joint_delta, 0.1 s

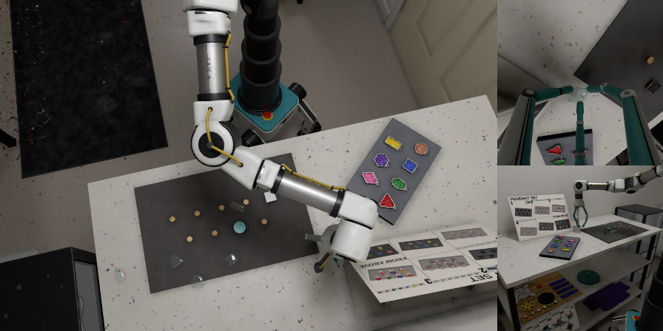R joints 51 45 -52 74 70 -93 -132, 593 -400 49, -12 10 -99, -87 46 15, 32, tips 0 -22 199, 20 11 199, -19 11 199. Torso joints 448. Base. Camera 544 -661 1242, -21 22 -95, 74 67 -1

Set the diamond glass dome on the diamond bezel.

R473485503619467485691485t500510497i487493496m513493495 B500500500
